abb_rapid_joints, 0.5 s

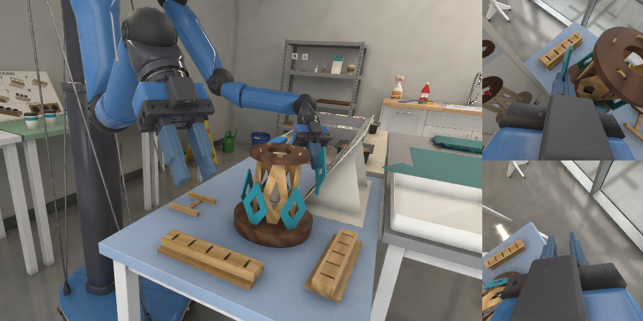R joints 42 8 119 0 -86 0, 459 -558 276, 49 -44 -75, -67 -74 0, 28. L joints -16 32 57 49 -63 -70, 647 -108 167, 22 -77 -59, -96 -28 1, 3. Torso joints 732. Camera 580 -894 409, -17 94 -31, 98 20 7
T_ROB_R: MoveAbsJ [42.3,8.0,119.1,0.2,-85.8,-0.1], vmax, fine, tool0;
T_ROB_R: g_MoveTo 28.2;
T_ROB_L: MoveAbsJ [-16.3,31.7,56.7,49.4,-63.4,-70.2], vmax, fine, tool0;
T_ROB_L: g_MoveTo 3.2;
Set_torso [731.7];

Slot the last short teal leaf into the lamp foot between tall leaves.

T_ROB_R: MoveAbsJ [42.2,8.1,118.9,0.1,-85.8,-0.1], vmax, fine, tool0;
T_ROB_L: MoveAbsJ [-20.5,25.0,59.4,47.6,-54.3,-66.7], vmax, fine, tool0;
T_ROB_L: g_MoveTo 0.1;
